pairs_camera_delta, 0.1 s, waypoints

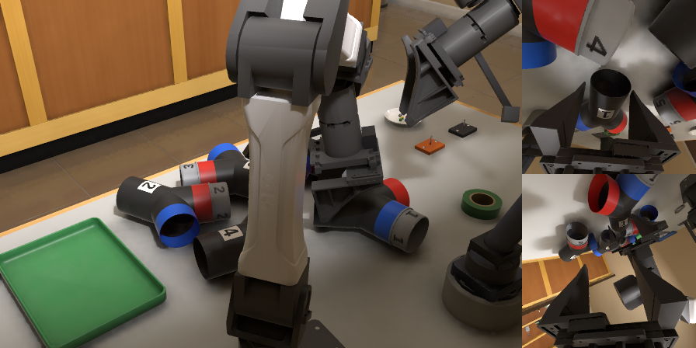R 229 -93 869, -77 57 28, -11 32 -94, 75. L 98 42 884, 22 83 52, 10 -54 83, 75. Camera 545, 0 -85 -53

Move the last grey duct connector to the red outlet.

R: position x=+0 y=+0 z=+0 grip=-1 | L: position x=+0 y=+15 z=+11
